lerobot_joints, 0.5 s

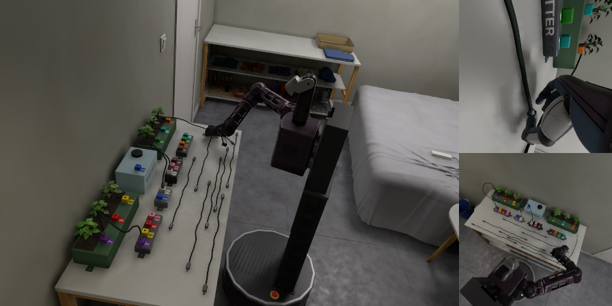R joints 95 39 -134 107 22 -73 68, 542 -252 7, 19 -68 -71, 96 27 0, 14, tips 14 21 90, 14 58 91, 5 37 63, -8 33 55, -18 33 50. Torso joints 582. Base. Camera -76 1330 1075, 24 -79 -57, -92 -37 12
{"j1.pos": 95.2, "j2.pos": 39.4, "j3.pos": -134.0, "j4.pos": 107.3, "j5.pos": 22.0, "j6.pos": -73.4, "j7.pos": 68.5, "grip.pos": 17, "thumb_x.pos": 14.1, "thumb_y.pos": 21.0, "thumb_z.pos": 90.5, "index_x.pos": 14.3, "index_y.pos": 58.1, "index_z.pos": 91.2, "middle_x.pos": 5.2, "middle_y.pos": 36.8, "middle_z.pos": 62.6, "ring_x.pos": -7.9, "ring_y.pos": 33.3, "ring_z.pos": 55.2, "little_x.pos": -17.9, "little_y.pos": 32.7, "little_z.pos": 50.3, "t1.pos": 581.8, "forward.pos": 0.0, "left.pos": 0.0, "turn_left.pos": 0.0}

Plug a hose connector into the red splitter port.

{"j1.pos": 94.0, "j2.pos": 39.1, "j3.pos": -133.9, "j4.pos": 106.6, "j5.pos": 21.2, "j6.pos": -73.2, "j7.pos": 69.0, "grip.pos": 10, "thumb_x.pos": 14.5, "thumb_y.pos": 26.1, "thumb_z.pos": 90.2, "index_x.pos": 14.2, "index_y.pos": 54.2, "index_z.pos": 91.1, "middle_x.pos": 5.4, "middle_y.pos": 36.7, "middle_z.pos": 62.8, "ring_x.pos": -7.9, "ring_y.pos": 33.4, "ring_z.pos": 55.9, "little_x.pos": -17.9, "little_y.pos": 32.4, "little_z.pos": 50.5, "t1.pos": 581.7, "forward.pos": 0.0, "left.pos": 0.0, "turn_left.pos": 0.0}
